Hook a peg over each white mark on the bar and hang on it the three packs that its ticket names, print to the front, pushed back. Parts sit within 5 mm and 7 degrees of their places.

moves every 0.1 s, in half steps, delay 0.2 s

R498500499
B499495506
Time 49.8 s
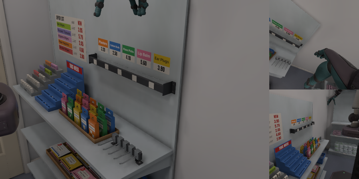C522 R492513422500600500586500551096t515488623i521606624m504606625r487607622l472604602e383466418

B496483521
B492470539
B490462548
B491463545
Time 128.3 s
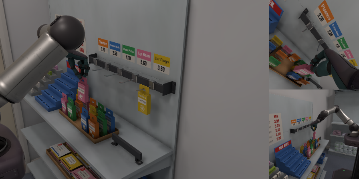C522 R445592520519597483576496565000t514540624i523552626m506554625r491540558l479539553e455530433

R587476395e514498371
R589476401500502500500e509504375
R588478411r500502499l500501499e506512389
R587482438e508516420
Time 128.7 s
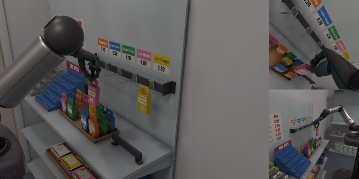C522 R460588502520597483576496565000t514540624i523552626m506554625r490541557l479540552e458527411

R582486467e510518453
R573490492e512518482
R558494502
R537496504
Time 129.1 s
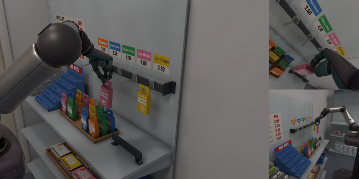C522 R475586493519597483576497564000t514540624i523552626m506554625r490543556l478541551e460530395

hold
hold
hold
hold
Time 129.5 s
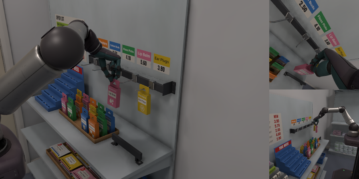C522 R481585494519597482576497564000t514540624i523552626m506554625r490543556l478541551e461532394

hold
hold
R496498500
hold
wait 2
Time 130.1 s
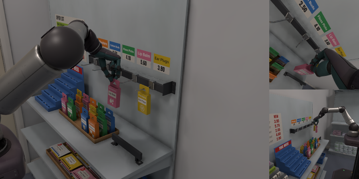C522 R481585494519597483576496564000t514540624i523552626m506554625r490543556l478541551e461532394

hold
R504500502502506496500
R506500506502510492500
R509502509501512489500
R510502510502512488500
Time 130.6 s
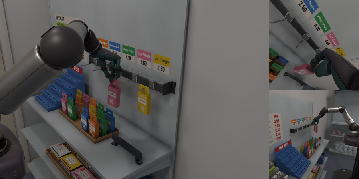C522 R481585494520596483578495563000t514540624i523552626m506554625r490543556l478541551e461531395

R516502513502510492500
R521502516501506494500
R524504518
R525508521e513516521
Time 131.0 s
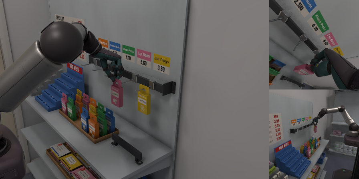C522 R484586496524595482581490558000t514540624i523552626m506554625r490543556l478541551e460529399

R529506523e517518523
R531506526e516520525
R533504527
R531502526t501508497i499496498m500496498l500501500
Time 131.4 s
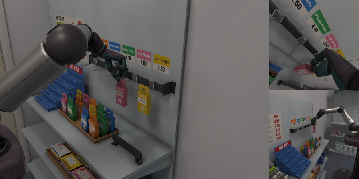C522 R489587500525595482581490557000t514540624i523552626m506554625r490543556l478541551e462531403

R521502516t500503499i500498499m500499499l500501500
R510500508t500499500i500501500m500501500l500499500
Rt500497500i500503500m500503500l500499500
Rt500497500i500504500m500503500
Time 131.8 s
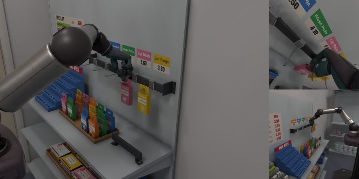C522 R494588505525595482581490557000t514539624i524552625m507555625r490543556l478542551e463534407

Ri500503500
Ri500504500r500499502l501500501
Rr500498503l500500503
hold
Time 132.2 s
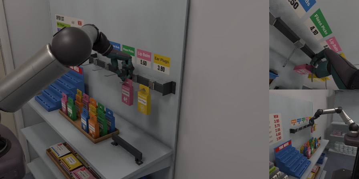C522 R494588505525595482581489557005t514536624i524556625m507557624r490543556l478541551e463534407

Rl500500502
Rm500501501r500500501
hold
Rl501499500
R497488496t501497500i500502500m500503500r500500502l501499503
R496470495m499504500r500501503l501499504
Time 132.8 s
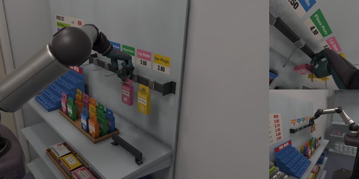C522 R494588505525595482581489557007t514536624i524558625m507558625r490541560l478541554e463534407

R481462494t501497500i500503500m500504500r500500504
R456468489m500502500e488482493
R425480486501498503500i500501500r500500502l500500502e484480491
R399492481m500499500r500500502e482478492
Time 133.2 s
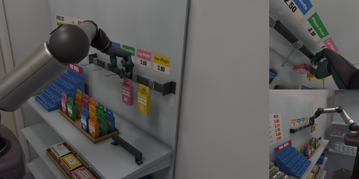C522 R492584504525595482581489557013t515533624i524561625m506562625r490541563l479539558e462532407

R383504488e479476505
R378520501499498502500r500499501e484480525
R386536524498498504500r500499501e489490553
R400552545e496502578
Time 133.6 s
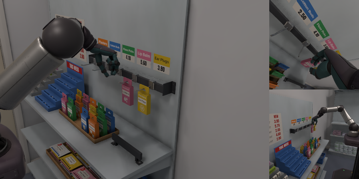C522 R475583502524595483581490558013t515533624i524561625m506561625r490541565l478539559e459528405

R410562560500498504500e500514596
R415566567500496504500e499522605
R414566569500496504500e495528609
R416566570e489534611
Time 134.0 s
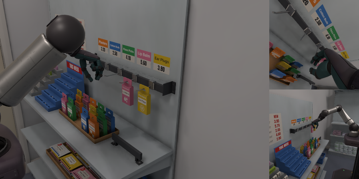C522 R458592510523596482580492559013t515533624i524561625m506561625r490540566l478539559e458528417

R416566570498498504500e483538609
R417566568e479542609
R417564568501496503500e473546606
R417566568501496503500e468548603
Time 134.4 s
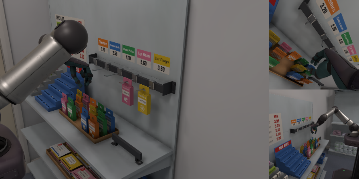C522 R443604523521596482579494560013t515533624i524561625m506561625r490540566l478539559e456533436

R419566568e464552599
R427564567501498503500e459552591
R438554559501498503500e462548577
R454542546
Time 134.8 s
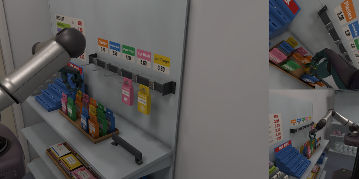C522 R429615535520596482578496562013t515533624i524561625m506561625r490540566l478539559e451541454

R470526529
hold
hold
hold
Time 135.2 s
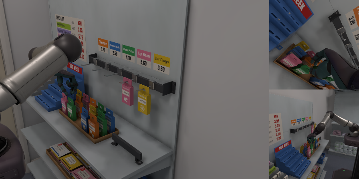C522 R422622543519596482578497562013t515533624i524561625m506561625r490540566l478539559e445548466

hold
R499498497
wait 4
R502498496
hold
hold
hold
R500512496
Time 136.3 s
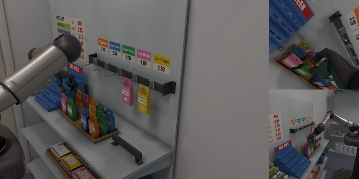C522 R421623543519597482578496562013t515533624i524561625m506561625r490540566l478539559e445548466

R500526496
R500536496500498500500
R499534497
R499524497
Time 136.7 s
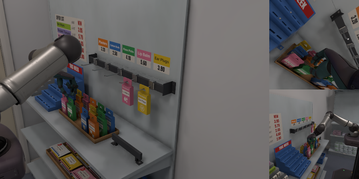C522 R422625543519597482578496562013t515533624i524561625m506561625r490540566l478539559e445549467

hold
hold
Rt500504500i500495500m500495500
hold
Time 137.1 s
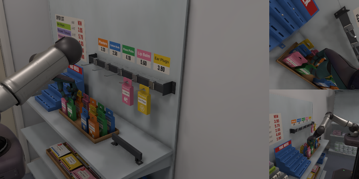C522 R422630543519597482578496563013t515533624i524561625m506561625r490540566l478539559e445551468

Ri500495500m500495500
Rt500503500i500495500m500495500
Rt500503500i500495500m500495500
Ri500494500m500495500
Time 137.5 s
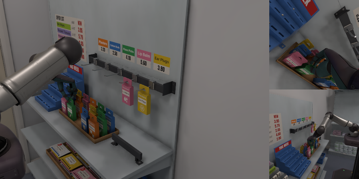C522 R421630543519597482578496563005t515536624i524556625m506556625r490540566l478539559e445551468

R499494497t499500500i500497500m500499500
R499478497t500504499i499498499m500498499r500500499e502498496
R499456497t501509497i499497498m500497498r500500497l501500498e500488491
R501428498t501512496i499497498m499495497e500472484
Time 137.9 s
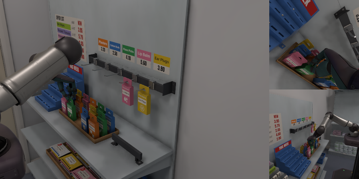C522 R421629543519597482577496563001t515537625i524552626m506553626r490540566l478539559e445551468

R503406495i499496498r500500497l501500497e495460479
R509390489t501511496i499494498m499494497r500500497e497450469
R517386477r500500497l501500498e504446456
R539398458r500500497l500500498e520446435
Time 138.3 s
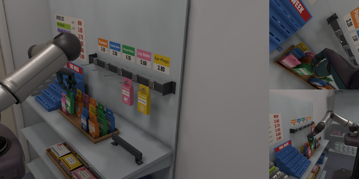C522 R422617543519597482578496563000t515539624i524552625m506552625r490540563l479539557e445547465

R561418435r500500497l500500498e535450416
R577434419e544454399
R583444411i498495498r500501497l500501498e543458389
R584446409e539462384
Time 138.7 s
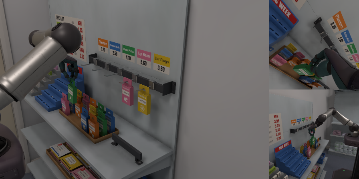C522 R429600536519597482578496563000t515539624i524552625m506552625r490540559l479539554e448537455

R585448412e532468383
R584452418r499501499l500501498e527476389
R584456430e523486401
R582466454
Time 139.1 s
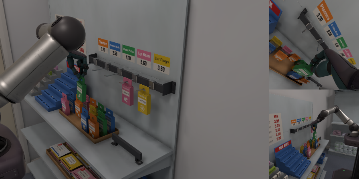C522 R444591521519597482577496563000t515539624i524552625m506552625r491541557l479540553e455530435

R579476477r500502499
R569486495
R555490503498498499500
R535494503
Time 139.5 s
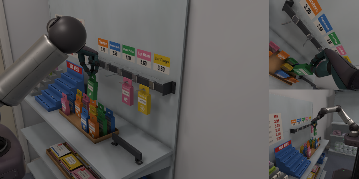C522 R458586514519597482577496563000t515539624i524552625m506552625r490542556l478541551e458529420

R517496502
hold
hold
hold
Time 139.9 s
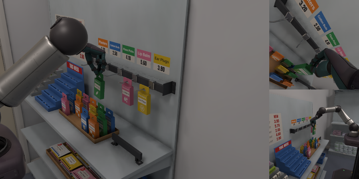C522 R464585514519596482577497564000t515539624i524552625m506552625r490543556l478541551e459529419

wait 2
R501500503500500496500
R505500507499498490500e499504513
R508502514498496487500
R514502517498496487500
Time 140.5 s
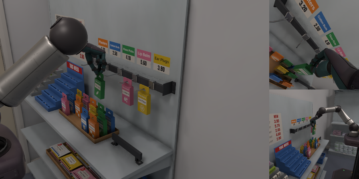C522 R464585515521596482577496564000t515539624i524552625m506552625r490543556l478541551e459529419

R518502517
R521504516
R523506517
R524506518
